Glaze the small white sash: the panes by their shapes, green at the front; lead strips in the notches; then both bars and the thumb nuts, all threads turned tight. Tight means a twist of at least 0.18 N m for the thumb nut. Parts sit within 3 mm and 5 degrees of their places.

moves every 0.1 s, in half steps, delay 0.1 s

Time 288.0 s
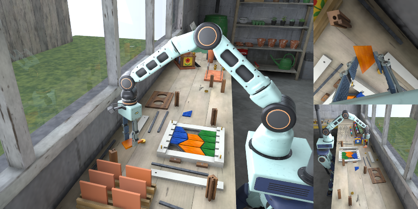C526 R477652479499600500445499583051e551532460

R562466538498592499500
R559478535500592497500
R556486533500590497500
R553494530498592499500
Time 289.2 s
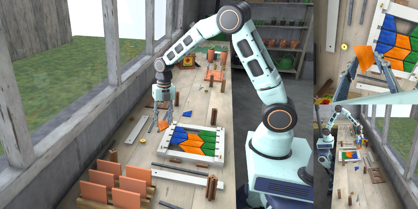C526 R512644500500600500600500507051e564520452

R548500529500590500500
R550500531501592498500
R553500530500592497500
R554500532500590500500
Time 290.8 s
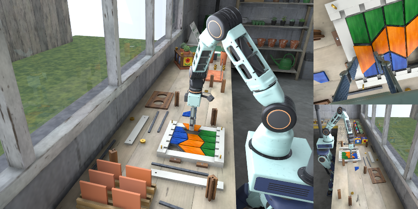C526 R549661522500600501475501403051e558527461

R499506502
R499514502
R500520503
R500522503
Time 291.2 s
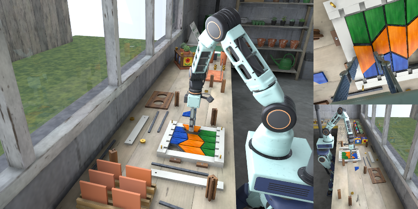C526 R549664522500600500475500403051e557528463

R502518501
R500512500
hold
R500500500
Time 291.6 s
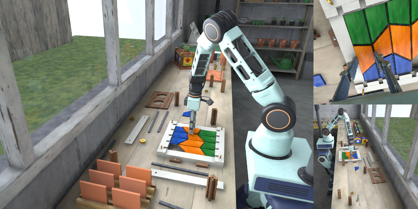C526 R549666522500600500475500403051e556530464

hold
hold
R500500500500500500514
hold
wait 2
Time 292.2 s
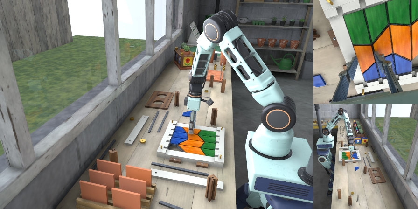C526 R549666522500600500475500403064e556530464

hold
R500494500
R500480503
R499446514500492500500
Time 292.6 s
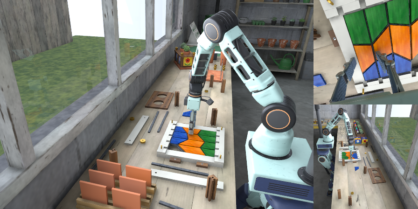C526 R549664522500600501475501403065e556529463

R499420533500478500500
R501434568500452500500
R503466598500426500500
R501490607498412499500
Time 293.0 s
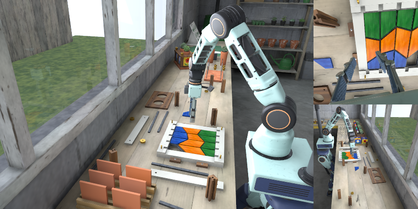C526 R549652536500600500509500400065e561527467

R500498601500406500500
R500500595502406501500
R500500595502406501500
R500500601502408501500
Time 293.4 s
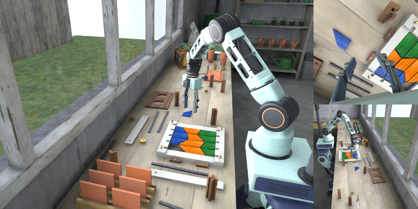C526 R549651557500600499571499430065e565536484

R499508605502412501500
R500534585502434501500
R499556558503460503500
R499554530503482503500
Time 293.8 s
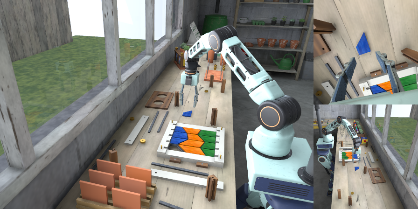C526 R549658575500600499596499473065e568549499

R498538512
R499520502
hold
hold
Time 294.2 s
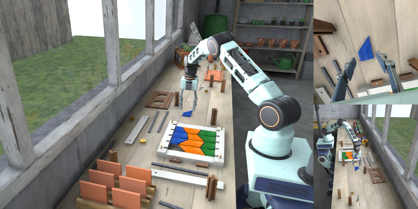C526 R549664576500600500597500475065e568552501

hold
R498506499
R498514499
R500522497
